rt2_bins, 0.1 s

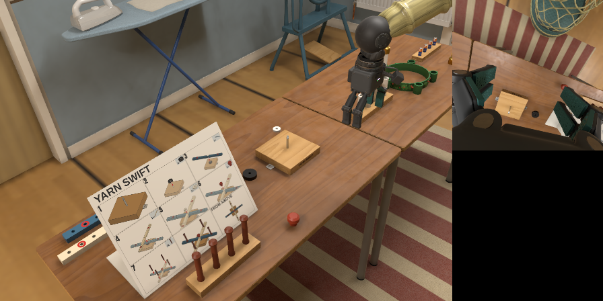R 577 -154 281, 0 0 -100, 0 100 0, 112. Base. Camera 148 794 959, 57 -55 -61, -74 -67 -9

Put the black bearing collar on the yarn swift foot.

0 128 128 128 128 128 128 0 146 128 139
